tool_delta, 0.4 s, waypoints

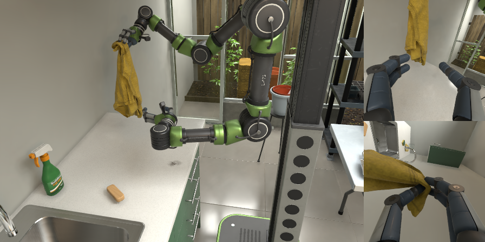R -285 348 1335, -33 4 -94, 23 -97 -12, 0, tips 0 -5 141, 12 8 144, -12 7 144. L -146 595 1138, -47 3 88, 88 0 47, 60, tips 0 39 146, 12 -38 147, -12 -38 147. Base. Camera 994, -2 50 87, 100 5 0

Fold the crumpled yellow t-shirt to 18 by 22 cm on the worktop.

R515512471486516483500t500521487i500481490m500481490 L502495501496500500500t500500500i500500500m500500500 B500500500
